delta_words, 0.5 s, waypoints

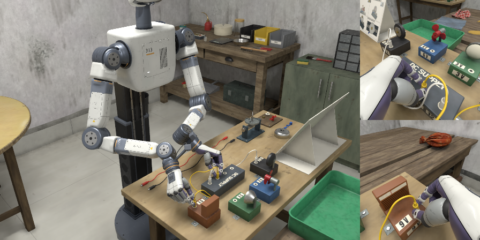R 33 872 1017, 60 76 -23, -27 -8 -96, 0, tips 15 36 124, 17 56 125, 7 45 62, -10 43 56, -22 41 51. L 142 872 1197, 20 79 -59, -97 6 -25, 0, tips 16 -37 124, 16 -58 126, 7 -45 63, -10 -43 56, -22 -42 51. Base. Camera 937, -1 46 89, 100 2 0

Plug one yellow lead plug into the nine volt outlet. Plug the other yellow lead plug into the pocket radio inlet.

R right 1 down 2 near 2 tipaway 2 open 1t502525490i503476489r500500500l501499501 L right 2 down 2 near 1 ccw 1 tipleft 2 open 1t502475489i504526488m500500500r500501500l501501501 B500500500
